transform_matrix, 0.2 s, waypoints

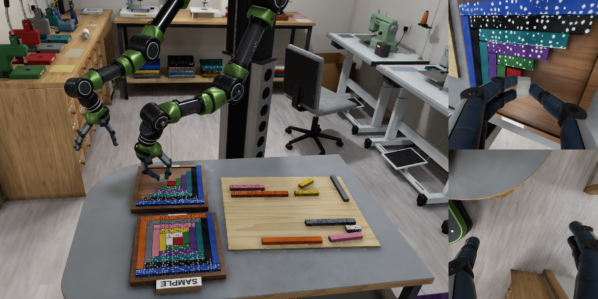R 684 -99 97, 20 2 -98, 96 -22 19, 126, tips 0 -75 146, 12 74 147, -12 74 147. L 611 200 64, -26 24 -94, 69 -63 -35, 15, tips 0 16 145, 12 -16 146, -12 -16 146. Base. Camera 1271 1047 828, -65 -55 -52, -67 75 4
right matrix: 0.212 0.956 0.204 0.684 0.975 -0.221 0.023 -0.099 0.067 0.194 -0.979 0.097; gripper: 0.126; thumb: 0.000 -0.075 0.146; index: 0.012 0.074 0.147; middle: -0.012 0.074 0.147
left matrix: 0.673 0.694 -0.255 0.611 0.739 -0.630 0.238 0.200 0.005 -0.349 -0.937 0.064; gripper: 0.015; thumb: 0.000 0.016 0.145; index: 0.012 -0.016 0.146; middle: -0.012 -0.016 0.146
base: 0.000 0.000 0.000

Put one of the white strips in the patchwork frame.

right matrix: 0.212 0.956 0.205 0.685 0.975 -0.221 0.023 -0.099 0.067 0.195 -0.979 0.097
left matrix: 0.673 0.694 -0.255 0.612 0.739 -0.630 0.239 0.201 0.005 -0.349 -0.937 0.047; gripper: 0.000; thumb: 0.000 0.009 0.143; index: 0.012 -0.009 0.144; middle: -0.012 -0.008 0.144
